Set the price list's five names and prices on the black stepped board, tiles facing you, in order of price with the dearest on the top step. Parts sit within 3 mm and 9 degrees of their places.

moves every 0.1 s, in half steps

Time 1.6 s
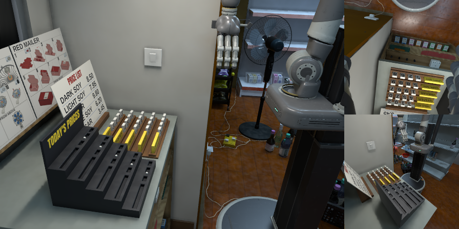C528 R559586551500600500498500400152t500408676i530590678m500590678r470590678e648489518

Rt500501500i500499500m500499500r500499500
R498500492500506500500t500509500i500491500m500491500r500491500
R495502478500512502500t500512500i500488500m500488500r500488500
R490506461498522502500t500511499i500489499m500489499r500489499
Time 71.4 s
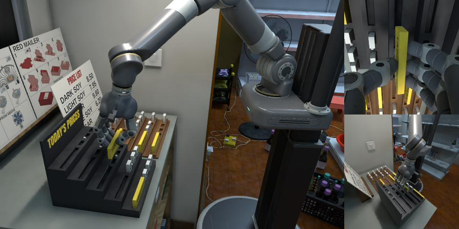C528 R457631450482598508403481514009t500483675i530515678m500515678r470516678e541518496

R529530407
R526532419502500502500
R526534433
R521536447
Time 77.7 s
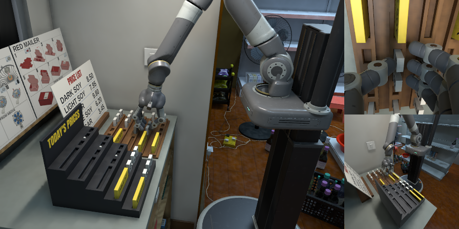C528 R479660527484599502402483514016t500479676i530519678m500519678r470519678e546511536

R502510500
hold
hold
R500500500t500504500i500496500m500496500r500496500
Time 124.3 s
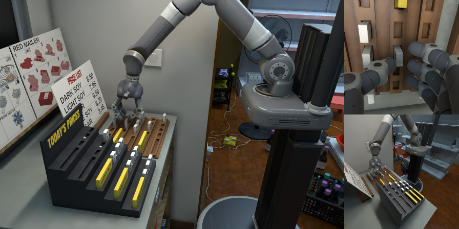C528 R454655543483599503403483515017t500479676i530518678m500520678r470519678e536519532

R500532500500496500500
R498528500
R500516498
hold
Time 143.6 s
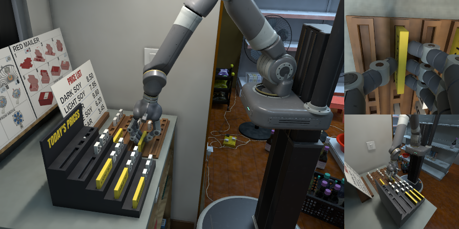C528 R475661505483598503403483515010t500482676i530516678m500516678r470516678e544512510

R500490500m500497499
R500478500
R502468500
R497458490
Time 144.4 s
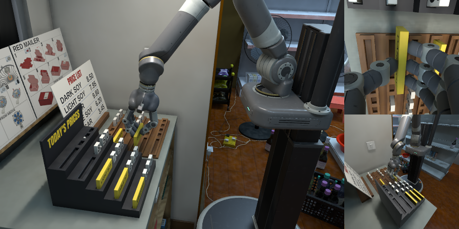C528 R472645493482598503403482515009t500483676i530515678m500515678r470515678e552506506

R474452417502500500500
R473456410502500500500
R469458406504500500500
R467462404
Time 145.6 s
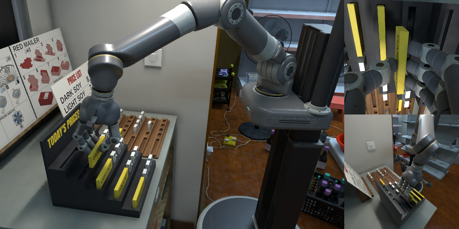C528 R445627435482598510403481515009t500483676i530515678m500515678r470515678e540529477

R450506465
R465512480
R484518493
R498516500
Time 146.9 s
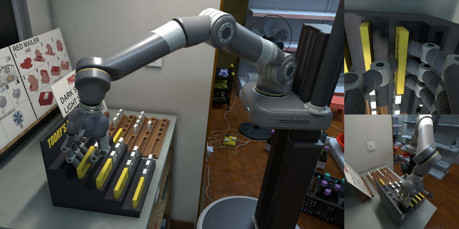C528 R438634430481598509403480513009t500483676i530515678m500515678r470515678e534542473

R502516508486500501500
R500510508488500501500
hold
hold
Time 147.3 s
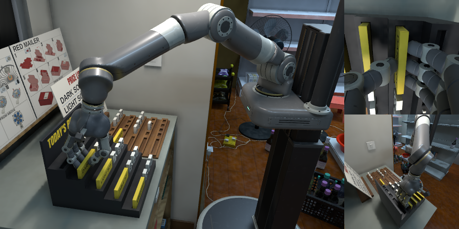C528 R438636431481598502403481515009t500483676i530515678m500515678r470515678e534539476

hold
Rt500502499
R500500500t500501500i500499500m500499500r500499500
Rt500499500i500501500m500501500r500501500
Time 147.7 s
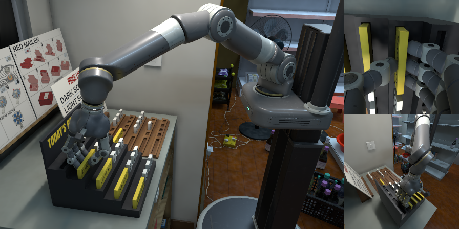C528 R438636431481598502403481515009t500482676i530515678m500515678r470515678e534539476

Rt500498500i500503500m500502500r500502500
Rt500497500i500503500m500503500r500503500
hold
hold
Rm500501500r500501500
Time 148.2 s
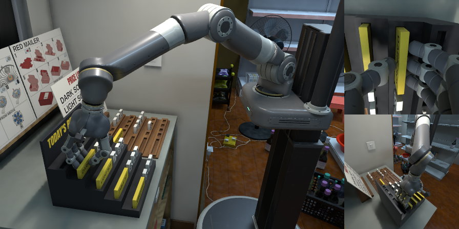C528 R438636431481598502403481515015t500479676i530518678m500518678r470518678e534539476

R500498502r500501500
R500490502
R502480504
R505474522
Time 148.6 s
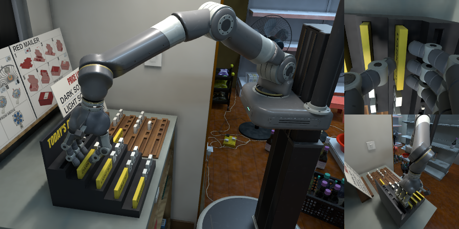C528 R439633432481598502403481515016t500479676i530518678m500518678r470519678e534538477

R506474544
R506476566
R508482581e511452549
R505486592e511454553
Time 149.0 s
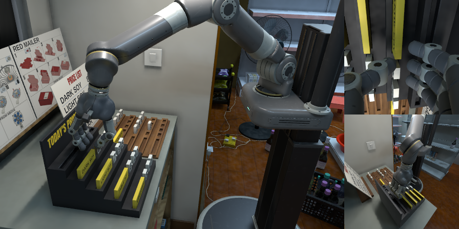C528 R440629445480598502403480515016t500479676i530518678m500518678r470519678e537528485

R505490600502500500500e511458553
R504494606e511462553
R502498606
R500504608500500500500
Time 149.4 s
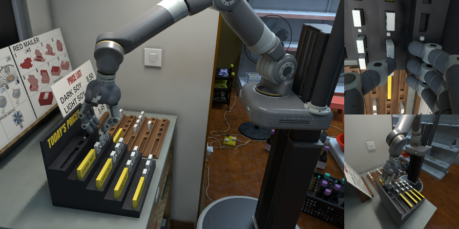C528 R441628468480598503403480514016t500479676i530518678m500518678r470519678e539519496

R502508608
R502512608
R500516606
R500522606
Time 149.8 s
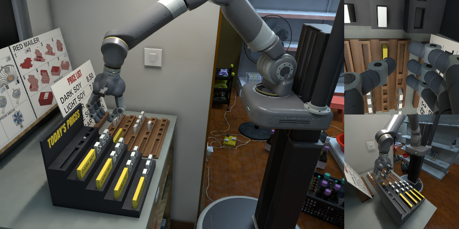C528 R441631495480598503403480514016t500479676i530518678m500518678r470519678e540516507

R500524606
R502526606
R502528604
R500530604
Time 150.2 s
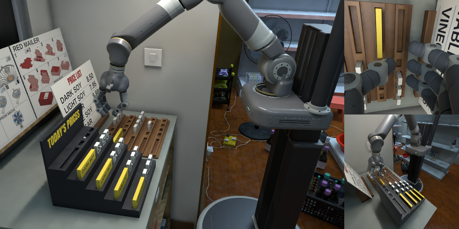C528 R441637519480598503403480514016t500479676i530518678m500518678r470519678e538516518

R500532604
R503534602502502502500
R501534598
R501534590500500500500
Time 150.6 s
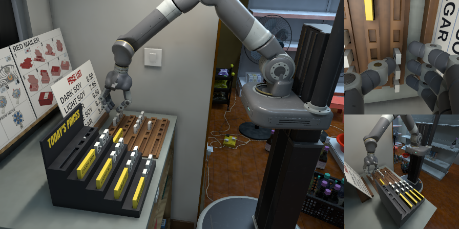C528 R441645541480598503403479515016t500479676i530518678m500518678r470519678e536519529

R502534582
R500532570
R501530552
R501528528
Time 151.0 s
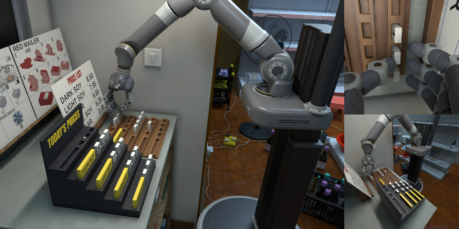C528 R442652555480598503403480515016t500479676i530518678m500518678r470519678e533524538

R500522508
R500510498
hold
R500500500
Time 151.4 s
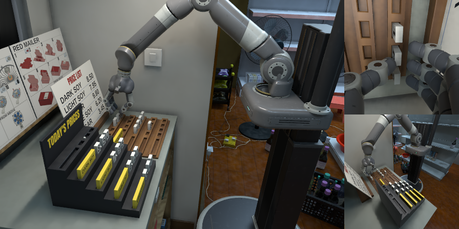C528 R441654555480598503403479515016t500479676i530518678m500518678r470519678e532525539

hold
R500504500
R500516498
R502530498
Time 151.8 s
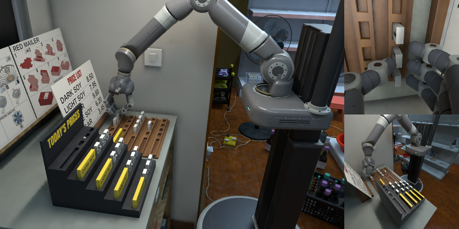C528 R442657555480598503403480515016t500479676i530518678m500518678r470519678e531526539

R500532500
R500524500
R502512500
hold
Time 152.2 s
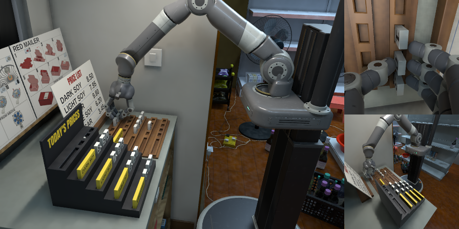C528 R442661555480598503403480515016t500479676i530518678m500518678r470519678e529529539

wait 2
Rt500501500i500499500r500499500
Rt500503499i500498499m500498499r500498499
Rt500503500i500496500m500497500r500496500
Rt500502500i500499500m500499500r500499500
Rt500502499i500499500m500499500r500499500
Rt500501500
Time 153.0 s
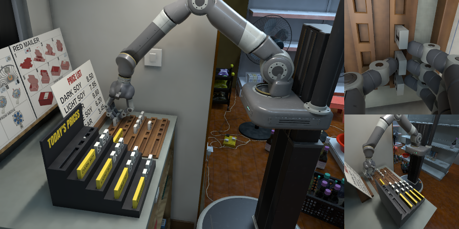C528 R442661555480598503403479515012t500482676i530516678m500517678r470516678e529529539

Rt500502499i500498499r500498499
Rm500499500
R500496500i500499500
R500490500
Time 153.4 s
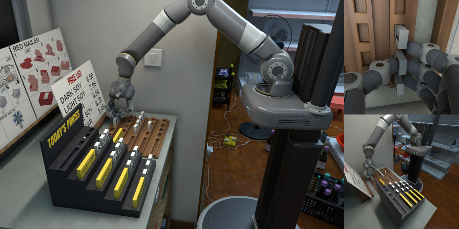C528 R442661555480598503403479515011t500483675i530515677m500517678r470515677e529529539

R500478500
R500466500
R500458494
R501454480
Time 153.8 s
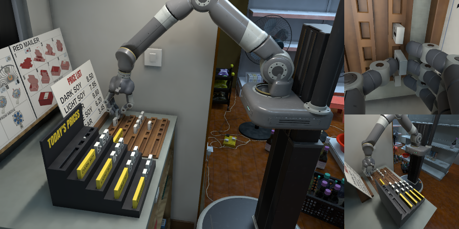C528 R442654555479598503403479515011t500483675i530515678m500517678r470515677e532525538

R502450462502500502500
R501450444504500502500m500498499
R500450428504500502500
R498452418504500504500
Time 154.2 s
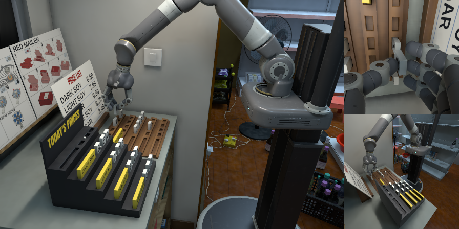C528 R442643543478597505404477514010t500483675i530515678m500516678r470515677e537518530

R497452410506500504500m500499500
R497456404506502504500
R495458398506502504500
R493462400506500504500
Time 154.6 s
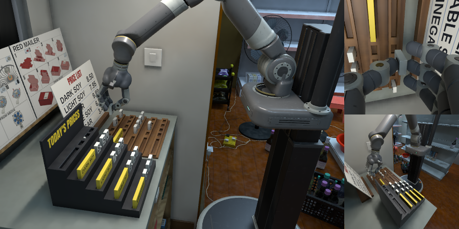C528 R441634525474596509405473514010t500483675i530515678m500517678r470515677e542513516

R491462397506500504500
R491466397506502504500
R489470397506502504500
R487472399506500504500
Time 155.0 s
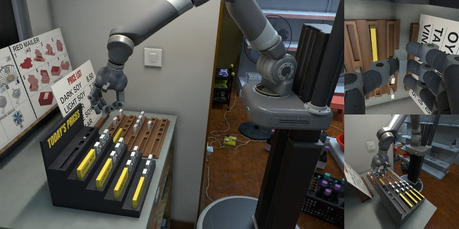C528 R439625499471595513406469514010t500483675i530515678m500516678r470515677e545512503

R485476405506500504500
R483482413504500504500
R482490425504500504500t500501500
R483498441
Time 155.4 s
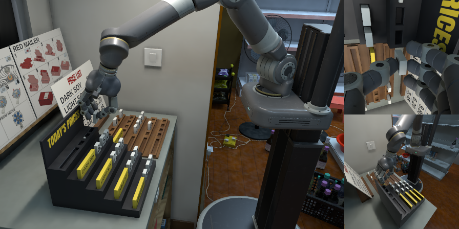C528 R435621480468593517407465513010t500483675i530515678m500516678r470515677e544516492

R488508461
R493516486
R498516498
R500508500
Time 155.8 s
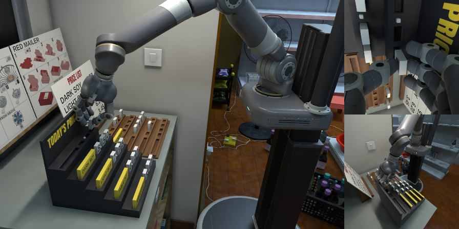C528 R433624475468593517407465513010t500483675i530515678m500516678r470515677e542520489

hold
hold
hold
R500502502
R500506502
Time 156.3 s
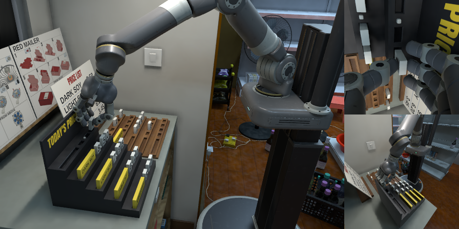C528 R433625475467593517407465512010t500483675i530515678m500516678r470515677e542520489

R500508502
R500510500
R500508498m500498499
R500508498
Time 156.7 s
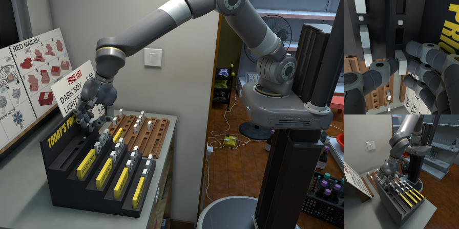C528 R433626474467593517407465512010t500483675i530515678m500516678r470515677e542520489

R500508502496498504500
R500510508489498509500
R499510512485498513500m500499500
R499508510485496513500
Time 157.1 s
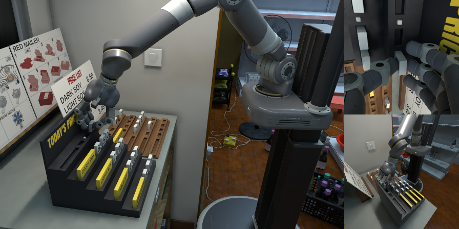C528 R433629476460591509410459514010t500483675i530515678m500516678r470515677e543518492

R500506506491498510500
hold
R500502500500500500500
hold
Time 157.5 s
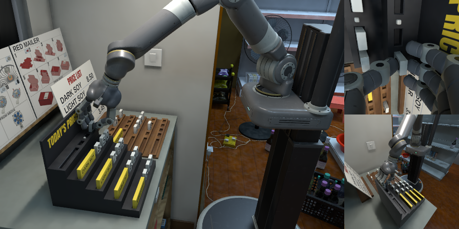C528 R433629476458590507411457514011t500483675i530515678m500517678r470515677e544516494

hold
R500500500m500499500
Rt500499500i500501500m500501500r500501500
Rt500497500i500503500m500502500r500503500
Rm500502500r500502500
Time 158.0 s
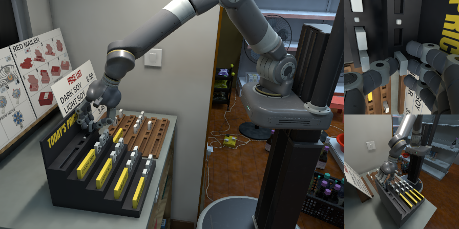C528 R433629476458590507411457514012t500482675i530516678m500518678r470516677e544516494

Rt500498500i500502500
R500498500i500502500r500501500
R500490500t500499500
R502480504r500502501
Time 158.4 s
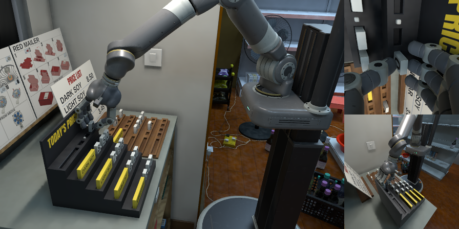C528 R433628476458590507411457514015t500480675i530518678m500519678r470517677e544516494

R517476521500500498500
R532478542502500496500
R545488558504500496500
R552500569504500492500
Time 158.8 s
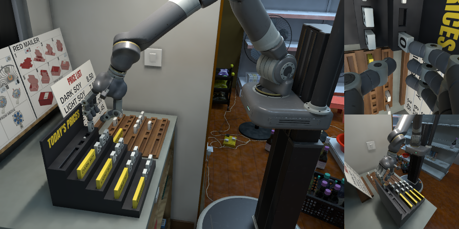C528 R439624484460591508410459513016t500480675i530519678m500519678r470519678e549510498

R558512575505502490500
R562522581507502488500
R562530581509500488500
R562534579509500486500
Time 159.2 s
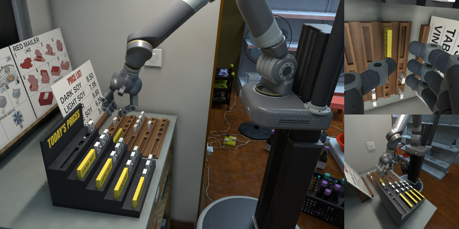C528 R453629502467593513407465512016t500480675i530519678m500519678r470519678e554505504

R560538579509502486500
R560544579509502486500
R558546577509502488500
R558548573507502488500
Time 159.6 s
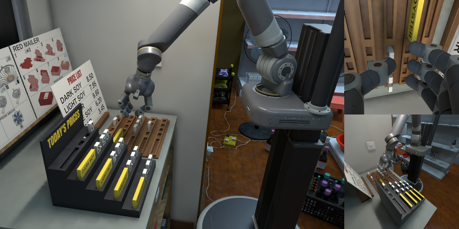C528 R466638520475595519404473511016t500479675i530519678m500519678r470519678e555504508

R556548571507500488500
R552548569507500490500
R545546558
R536542544502500496500
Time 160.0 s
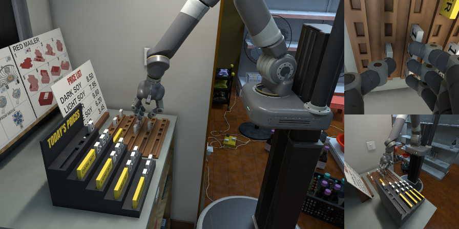C528 R478649535482596523403479510016t500479675i530519678m500519678r470519678e552505511

R521532525
R506524508
R500512500
hold
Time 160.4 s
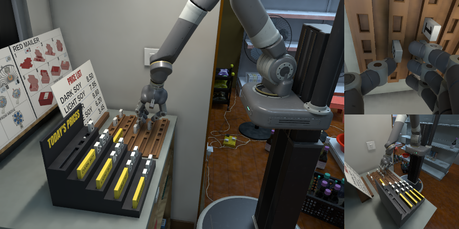C528 R481655538483596523403480510016t500479675i530519678m500519678r470519678e549508512

hold
hold
R500518498
R500532498
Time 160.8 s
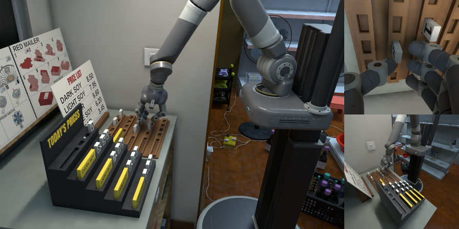C528 R481655538483596523403480510016t500479675i530519678m500519678r470519678e548508511

R498532498
R500524500
R500512500500500502500
hold
